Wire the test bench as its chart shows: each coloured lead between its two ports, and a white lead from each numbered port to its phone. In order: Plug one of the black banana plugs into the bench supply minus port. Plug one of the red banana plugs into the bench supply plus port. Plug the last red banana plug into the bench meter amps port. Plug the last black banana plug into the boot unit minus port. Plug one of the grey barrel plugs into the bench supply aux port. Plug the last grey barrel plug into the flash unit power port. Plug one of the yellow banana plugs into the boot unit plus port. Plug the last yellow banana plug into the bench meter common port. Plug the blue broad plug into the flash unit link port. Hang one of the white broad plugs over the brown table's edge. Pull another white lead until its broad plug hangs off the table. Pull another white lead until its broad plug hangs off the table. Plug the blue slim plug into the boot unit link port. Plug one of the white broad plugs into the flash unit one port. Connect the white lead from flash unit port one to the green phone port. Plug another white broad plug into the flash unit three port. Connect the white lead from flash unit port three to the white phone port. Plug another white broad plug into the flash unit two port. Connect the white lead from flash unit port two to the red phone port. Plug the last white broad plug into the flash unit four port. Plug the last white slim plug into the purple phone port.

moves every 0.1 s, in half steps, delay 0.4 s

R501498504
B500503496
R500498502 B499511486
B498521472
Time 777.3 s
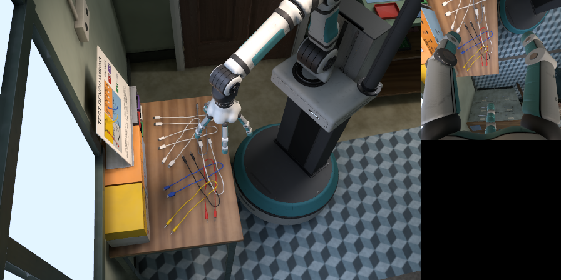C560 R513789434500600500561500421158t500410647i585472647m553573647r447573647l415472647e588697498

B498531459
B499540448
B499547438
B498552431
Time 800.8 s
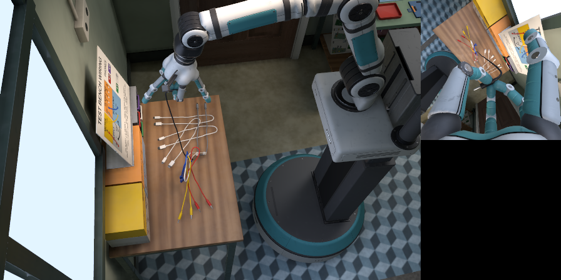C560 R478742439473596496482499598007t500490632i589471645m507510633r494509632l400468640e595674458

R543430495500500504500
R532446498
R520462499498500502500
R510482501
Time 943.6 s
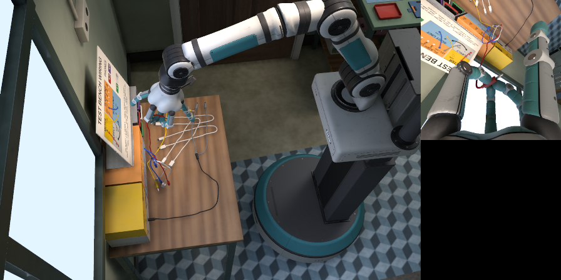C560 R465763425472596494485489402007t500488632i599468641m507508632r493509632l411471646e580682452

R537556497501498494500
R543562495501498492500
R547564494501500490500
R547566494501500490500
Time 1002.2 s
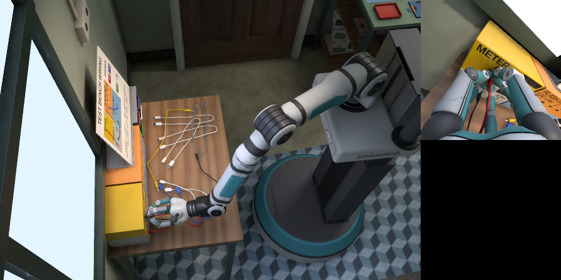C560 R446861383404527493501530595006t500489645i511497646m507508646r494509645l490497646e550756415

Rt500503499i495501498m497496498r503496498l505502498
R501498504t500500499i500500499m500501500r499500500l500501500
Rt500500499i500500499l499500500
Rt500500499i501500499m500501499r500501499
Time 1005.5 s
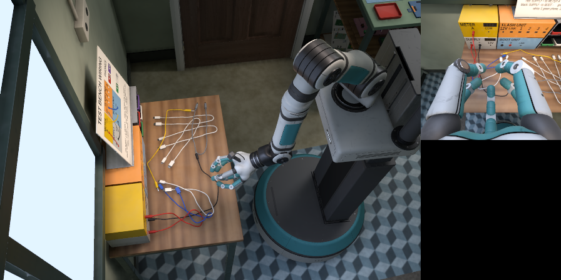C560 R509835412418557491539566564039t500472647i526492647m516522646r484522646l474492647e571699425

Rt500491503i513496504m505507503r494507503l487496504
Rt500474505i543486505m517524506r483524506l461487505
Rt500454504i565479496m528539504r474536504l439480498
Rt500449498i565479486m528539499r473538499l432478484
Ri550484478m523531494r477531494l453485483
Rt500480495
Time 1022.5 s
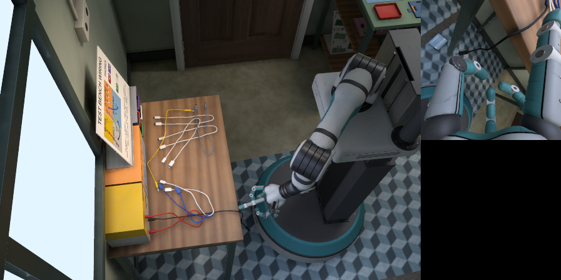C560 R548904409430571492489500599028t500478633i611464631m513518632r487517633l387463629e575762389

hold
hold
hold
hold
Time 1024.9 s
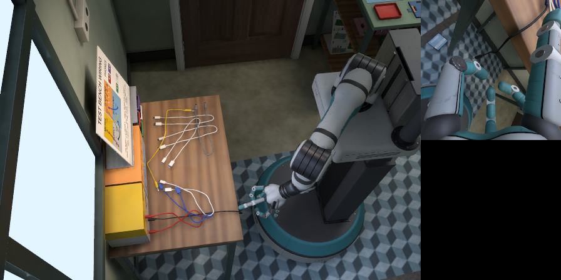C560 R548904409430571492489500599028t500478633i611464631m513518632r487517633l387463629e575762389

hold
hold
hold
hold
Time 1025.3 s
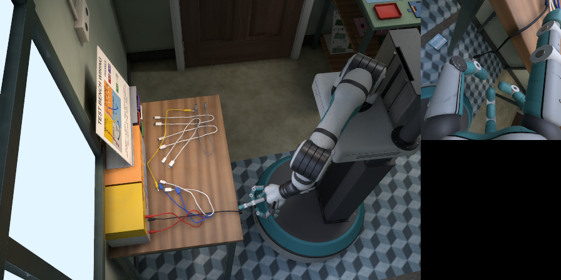C560 R548904409430571492489500599028t500478633i611464631m513518632r487517633l387463629e575762389

hold
hold
hold
hold
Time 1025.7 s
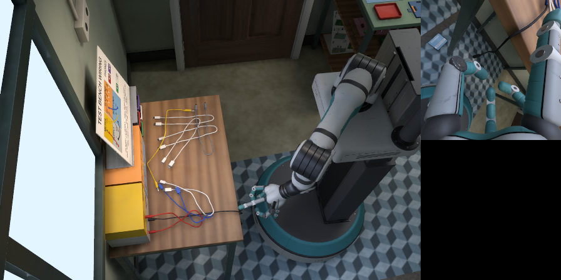C560 R548904409430571492489500599028t500478633i611464631m513518632r487517633l387463629e575762389

hold
R500484502
R500466502502498498500
R502442500509490491500
R502424500518482484500
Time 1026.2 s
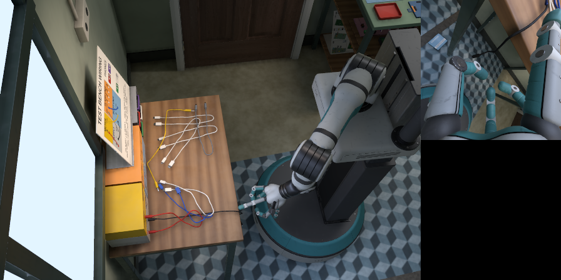C560 R548904409430571492489500599028t500478633i611464631m513518632r487517633l387463629e575762389

R500414502525472477500
R498414504528464471500t500501500i502499498m500499500r501499500
R481416504530450467500
R461418503531438464500r500499500
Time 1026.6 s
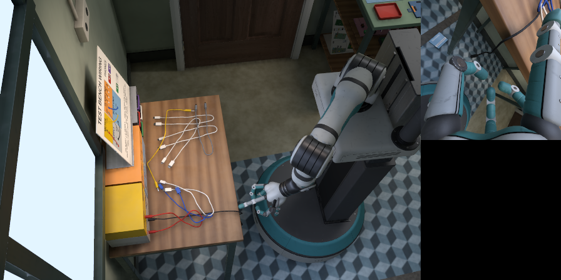C560 R548897409432573492486497599028t500478633i611464631m513518632r487517633l387463629e574754390

R443436505524436467500
R431460505513438473500t500505497i500500499m497496497r503496497l503501503
R429476507511442477500t500502500i502499498m499498500r501499500l500499500
R435482508514446484500t500503499i501500499m498498499r502498499l501500501
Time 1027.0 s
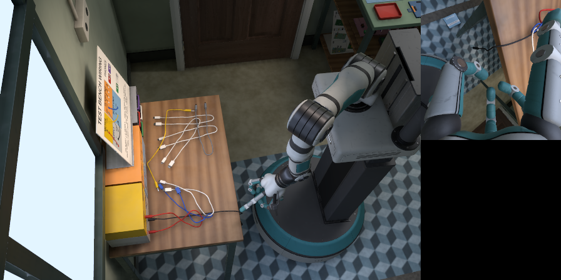C560 R547879409450586493457483589027t500478632i611464631m513518632r488517633l387463629e568725403

R443486505515448490500t500498502i503499497m501501502r499501502l499500499
R449488504517448494500t500499501m500500501
R457488505515454494500r500501501l499500499
R465490504511464493500
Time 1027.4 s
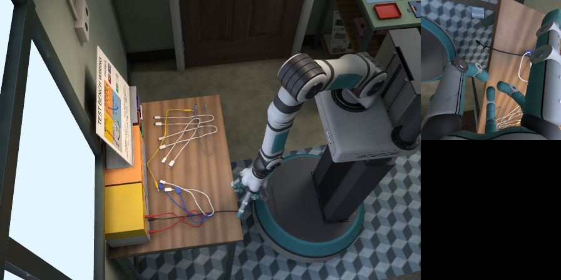C560 R532869410476596488416485552021t500482631i610464632m511515631r489515631l388463630e561708427

R469492504507468493500
R469492504507468495500
R469492504507468495500
R462490501507460493500
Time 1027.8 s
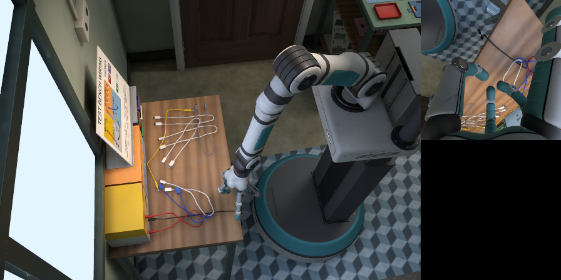C560 R523867410484598492403486520023t500481632i612463629m511516632r489515633l387464629e560708429

R447488502509442489500
R445488503509440489500
R459490505507454491500
R479494503505474495500
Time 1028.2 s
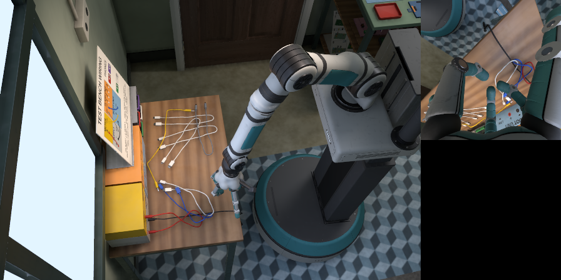C560 R515866411491599495401491491023t500481632i613463629m511515632r489516633l387464629e557710432

R494496503502490498500
hold
hold
hold
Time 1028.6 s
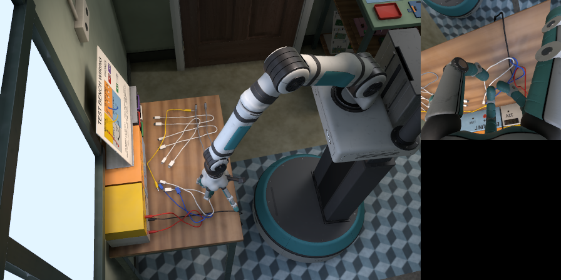C560 R505864411500600499410499457023t500481632i613463629m511515632r489516633l387464629e554714433

hold
R497496492500508500500
R490496481500516500500
R486506470500524502500
R484520468500528502500
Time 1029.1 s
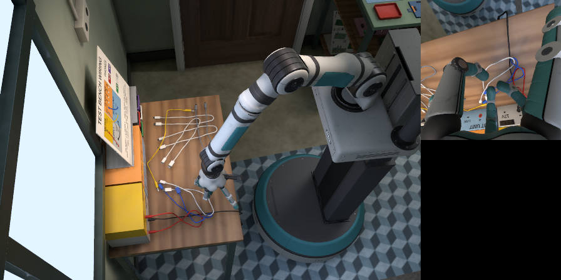C560 R504864411501600500412500453023t500481632i613463629m511515632r489516633l387464629e554715433

R489536478500518500500
R497550494500506500500
R502558502
R502556502
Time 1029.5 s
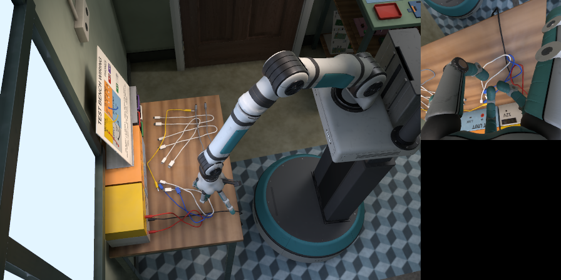C560 R502865406500600500406500465023t500481632i613463629m511515632r489516633l387464629e553718429

R502542502
R502528502
R502512502
hold
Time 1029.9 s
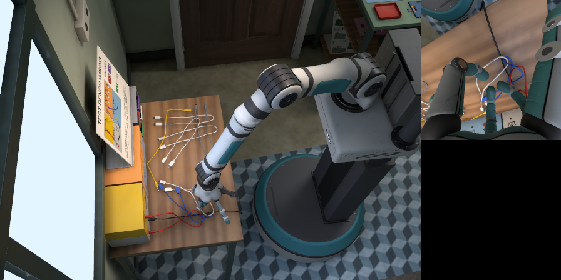C560 R500876404500600501404501470023t500481632i613463629m511515632r489516633l387464629e549729427

hold
hold
hold
R502510502
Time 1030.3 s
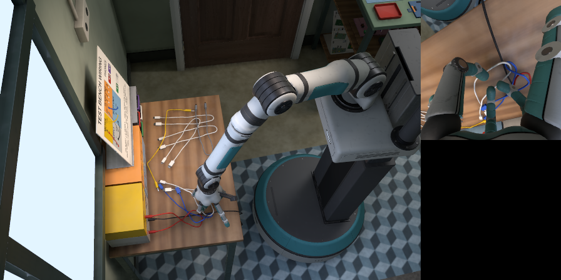C560 R501882404500600500404500470023t500481632i613463629m511515632r489516633l387464629e548732427

R502522502
R502528502
R502530502498502502500
R502526502
R502520502
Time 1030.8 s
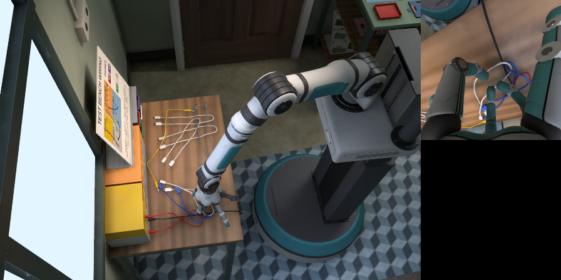C560 R501883404500600500405500470023t500481632i613463629m511515632r489516633l387464629e548733426

R500514502
R502512502
hold
hold
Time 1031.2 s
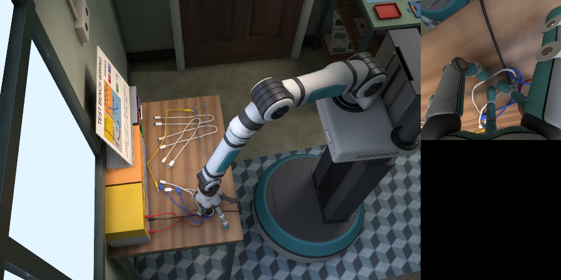C560 R501890404500600500404500471023t500481632i613463629m511515632r489516633l387464629e547738426

hold
hold
Rt500503500m498498500r502497500
Rt500505500m497496500r503496500
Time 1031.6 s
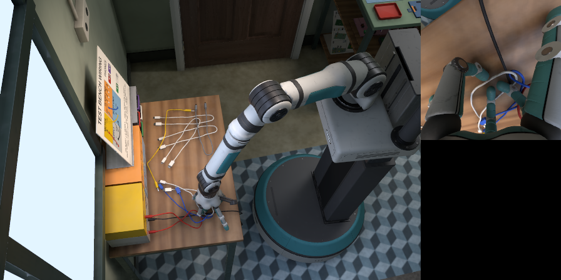C560 R500892404499600499404499471022t500481632i613463629m511515632r489516633l387464629e546740426

Rr503496500
Rt500505500m497496500r503495500
Rt500505500m497496500r503495500
Rt500505500m497496500r503495500
Rt500505500m497496500r503495500
Rt500505500m497495500r504495501
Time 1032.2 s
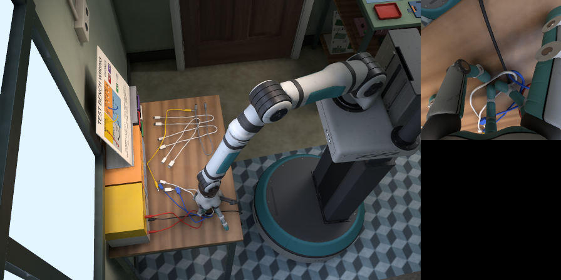C560 R500892404499600499404499471013t500486633i613463629m509512633r492512633l387464629e546740426

Rt500505500m496495500r505494501
Rt500506499m495494501r505494500
Rt500501498m494494499r502499497
Rm494493498r502500497
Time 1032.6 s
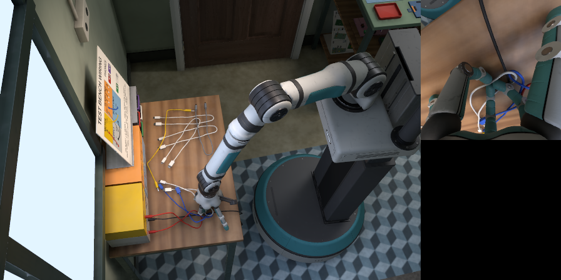C560 R500892404499600499404499471004t500491634i613463629m507508634r494507634l387464629e546740426

Rt500509493i498501502m494494494r506494495l502500502
R506504503t500515489i494502505m492491490r509489491l506502505
Rt500519485m490489487r511486488
Ri494502505l506502505
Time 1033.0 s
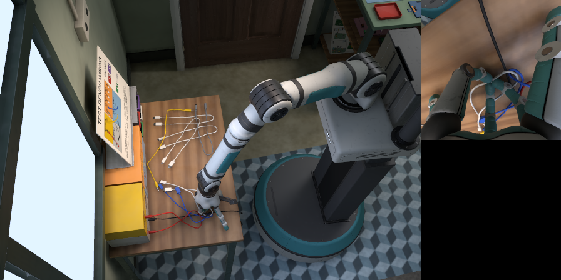C560 R500891404499600499404499471002t500490636i613463629m506506636r494506636l387464629e546740426

Rt500515487i494502505l506502505
Ri494502505l506502505
Rt500514487i494502504l506502505
Ri494502504l506502505
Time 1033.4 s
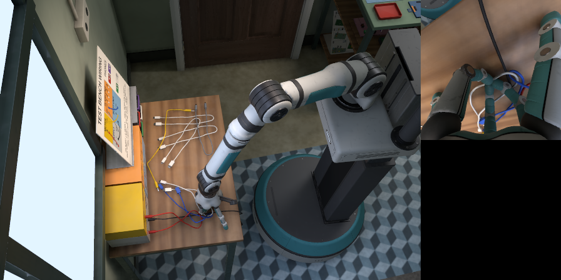C560 R500892404499600499404499471000t500493634i608465633m505504634r494503634l393465634e546740426

R502502502500500500500i494502504
Ri494502504
hold
R502496500
R504484497i493502504
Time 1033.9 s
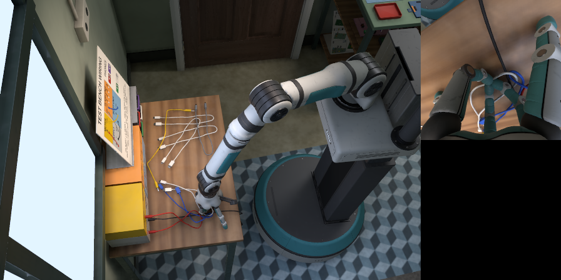C560 R500892404500600500404500471000t500493634i604466636m504504634r494503634l394466636e546740426

R511480489i493502504
R521484480i493502504
R526488473i494502503l501500501
R528488469i495501503
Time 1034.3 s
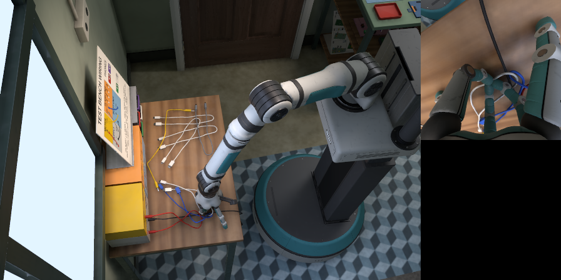C560 R501891404500600500404500471000t500493634i603467637m505504634r494503634l396467637e546740426

R528484469i495501503
R526480469
R524474471
R522464472
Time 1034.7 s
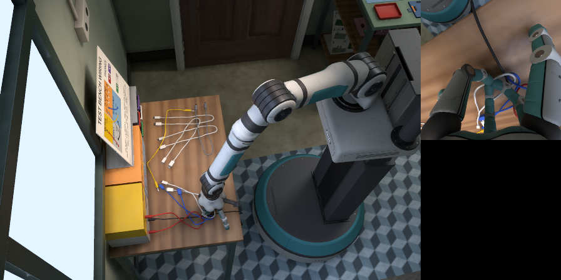C560 R505888399500600500404499471000t500493634i593470643m505504634r494503634l400468640e549736422

R515450478
R506436485500500498500
R501428490
R499426494
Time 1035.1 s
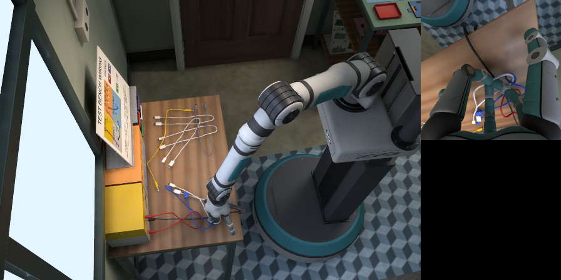C560 R510885393499600500404499471000t500493634i590471645m505504634r494503634l400468640e552732419

R499426494
R499426496
R499426496
R498426498500500502500
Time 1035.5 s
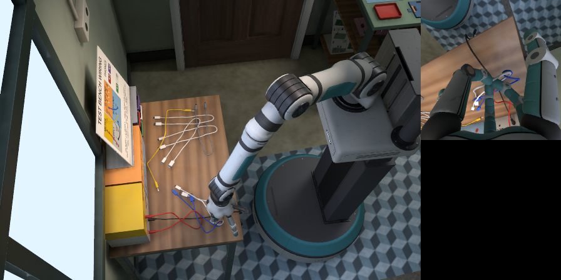C560 R511870389500600500404500471000t500493634i590471645m505504634r494503634l400468640e558719419

R498424498498500502500
R498422500498500502500
R496420501
R498420504500500504500
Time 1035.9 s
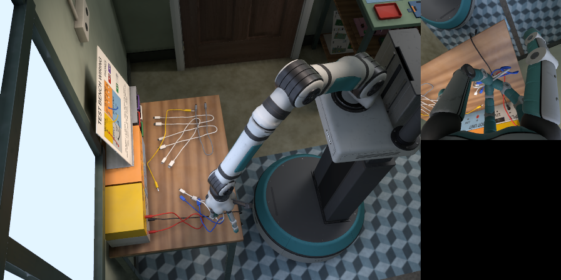C560 R511854387500600500404500471000t500493634i589471645m505504634r494503634l400468640e563709422

R496420503497500506500
R498420504498500504500
R497422506498500504500
R495422505497500506500
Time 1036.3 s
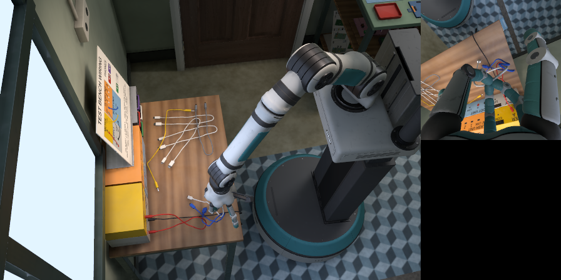C560 R510839387498600499404498471000t500493634i589471645m505504634r494503634l400468640e568701425

R495420505497500506500
R497420506497500506500
R497422506495500505500
R497422506495500505500
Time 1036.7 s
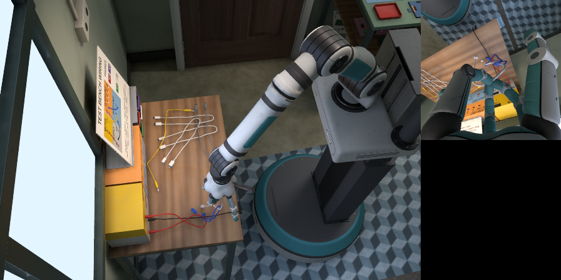C560 R509822387495600497404494471000t500493634i589471645m505504634r494503634l400468640e576691431

R498430504497500506500
R500446504497500506500
R500466502
hold
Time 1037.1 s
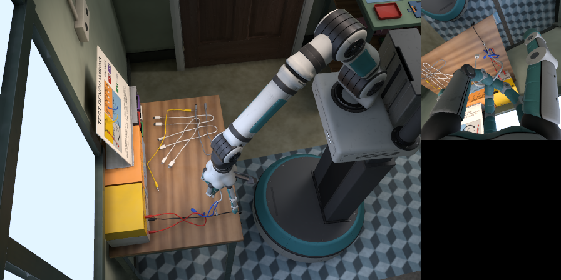C560 R507803388489599493405488472000t500493634i589471645m505504634r494503634l400468640e586682438

hold
hold
hold
hold
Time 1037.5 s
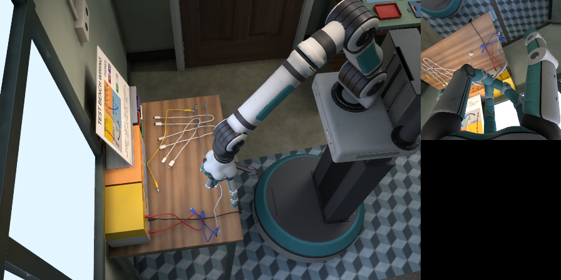C560 R507794388486599492405484472000t500493634i589471645m505504634r494503634l400468640e589680440

hold
hold
R503496504
hold
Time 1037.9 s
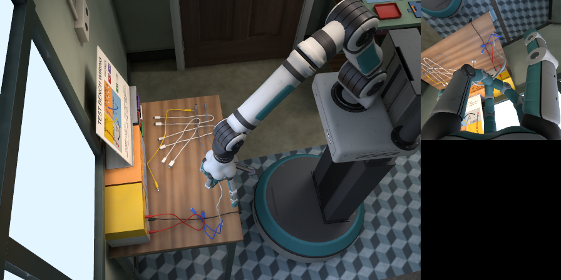C560 R506794388487599492405485472000t500493634i589471645m505504634r494503634l400468640e589680440

hold
R502498502
hold
hold
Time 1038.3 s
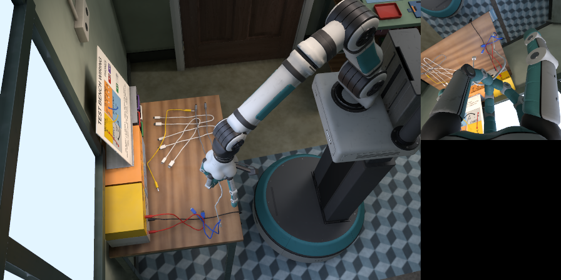C560 R507794388486599492405485472000t500493634i589471645m505504634r494503634l400468640e590680440

hold
hold
hold
hold
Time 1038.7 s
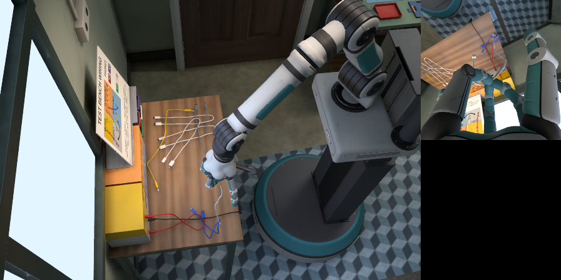C560 R507793388487599492405485472000t500493634i589471645m505504634r494503634l400468640e590680440

hold
hold
hold
hold
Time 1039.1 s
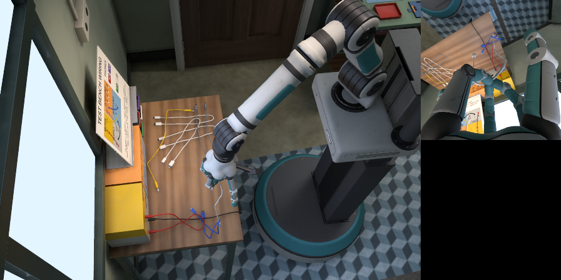C560 R507793388486599492405485472000t500493634i589471645m505504634r494503634l400468640e590680440

hold
hold
hold
R498496516
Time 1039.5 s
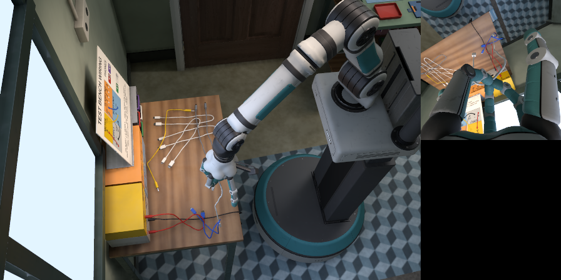C560 R507793388486599492405485472000t500493634i589471645m505504634r494503634l400468640e590680440

R492496529502500502500
R487496543
R483494552502500500500
R481494556
R483494556502500500500
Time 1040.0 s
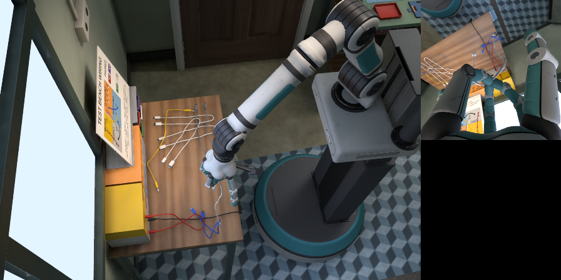C560 R506793389486599492405485472000t500493634i589471645m505504634r494503634l400468640e590680441

R485496557
R485494557502500502500
R487494557
R489496557504502500500
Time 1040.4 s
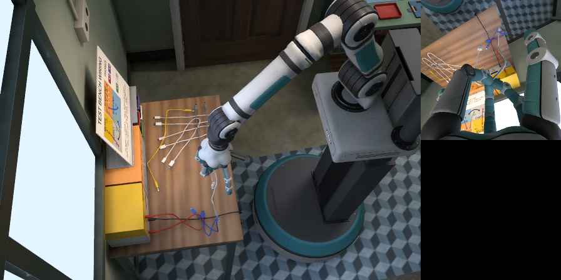C560 R502793401486599493405485471000t500493634i589471645m505504634r494503634l400468640e589679445

R489496557
R489496555502500500500
R489496557502500500500
R489496557
